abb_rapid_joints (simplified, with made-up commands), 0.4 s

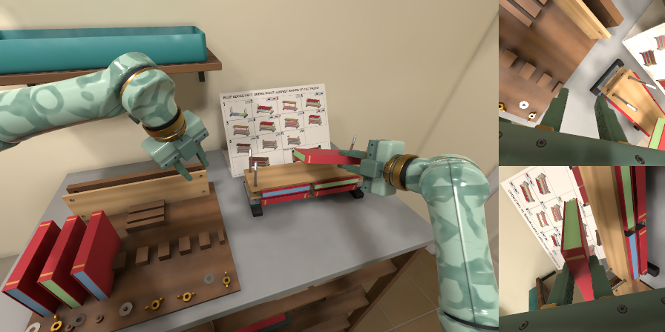R joints 45 5 -12 98 66 -82 -75, 642 -65 206, 66 65 -37, -41 -10 -91, 22. L joints 106 62 -85 119 -126 102 88, 484 259 218, 33 -8 -94, 83 -46 32, 38. Torso joints 311. Base. Head 18 37. Camera 160 27 511, 76 24 -60, 31 -95 0
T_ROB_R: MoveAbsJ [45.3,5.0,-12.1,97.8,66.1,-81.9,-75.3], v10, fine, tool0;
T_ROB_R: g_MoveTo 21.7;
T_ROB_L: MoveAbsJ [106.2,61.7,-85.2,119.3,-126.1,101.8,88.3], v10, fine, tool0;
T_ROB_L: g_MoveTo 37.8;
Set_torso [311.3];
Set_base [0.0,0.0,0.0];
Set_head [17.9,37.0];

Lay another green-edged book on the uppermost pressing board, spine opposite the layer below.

T_ROB_R: MoveAbsJ [44.8,5.8,-5.6,75.1,87.3,-63.3,-124.0], v300, fine, tool0;
T_ROB_R: g_MoveTo 1.4;
T_ROB_L: MoveAbsJ [107.5,79.7,-89.7,120.2,-121.1,108.8,52.1], v400, fine, tool0;
Set_base [-0.1,0.1,0.0];
Set_head [18.0,37.0];
